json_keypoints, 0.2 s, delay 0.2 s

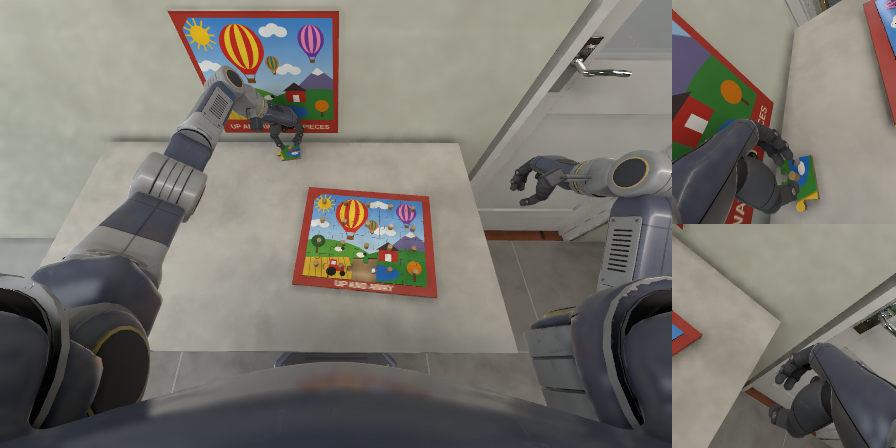R 442 -426 137, 0 0 -100, 100 0 0, 26, tips 15 27 124, 23 67 125, 6 67 125, -10 40 66, -21 39 60. L 684 141 50, -1 0 -100, -47 88 0, 26, tips 15 -26 124, 24 -67 125, 6 -68 125, -10 -40 66, -21 -39 59. Base. Head 0 62. Camera 99 -1 636, 47 0 -88, 0 -100 0
{"right": {"points": [441.5, -425.7, 256.6, 418.8, -425.8, 136.6, 464.6, -425.6, 136.7], "thumb": [14.7, 26.5, 123.9], "index": [23.3, 67.3, 125.1], "middle": [6.1, 67.2, 124.9], "ring": [-9.9, 39.9, 65.9], "little": [-21.5, 39.0, 59.7]}, "left": {"points": [686.0, 142.0, 169.8, 673.5, 162.0, 49.8, 695.3, 120.9, 49.7], "thumb": [14.6, -25.9, 124.1], "index": [23.6, -67.2, 125.4], "middle": [5.8, -67.6, 125.1], "ring": [-10.0, -40.3, 65.6], "little": [-21.1, -39.1, 59.3]}, "base": [0.0, 0.0, 0.000], "head": [0.001, 1.082]}

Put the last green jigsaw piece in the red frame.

{"right": {"points": [441.3, -425.9, 256.5, 418.6, -426.0, 136.5, 464.3, -425.8, 136.6], "thumb": [14.9, 27.0, 123.9], "middle": [6.1, 66.7, 125.0], "ring": [-9.9, 39.9, 65.8], "little": [-21.1, 39.1, 59.1]}, "left": {"points": [690.0, 142.5, 163.1, 678.4, 162.8, 43.1, 701.7, 122.5, 43.1], "thumb": [14.3, -26.0, 124.0], "index": [23.5, -67.3, 125.3], "middle": [5.8, -67.0, 125.1], "ring": [-10.1, -40.3, 65.6], "little": [-20.7, -39.3, 58.9]}}
